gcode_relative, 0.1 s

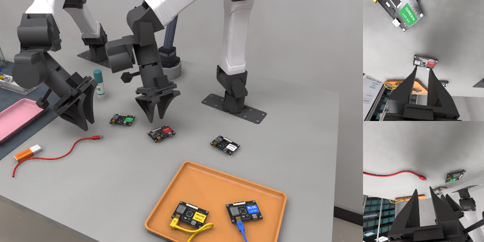R 413 45 48, -22 64 -74, -94 -33 -1, 30. L 287 174 49, 16 38 -91, -94 35 -2, 30. Camera 781 602 531, -65 -45 -61, -57 82 0

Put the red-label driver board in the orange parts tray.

T1 G91 G1 X-0.5 Y0.3 Z-0.9 A-0.1 B0.1 C1.3 S29.6
T2 G91 G1 X0.0 Y0.6 Z-1.0 A0.1 B-0.1 C0.0 S40.4
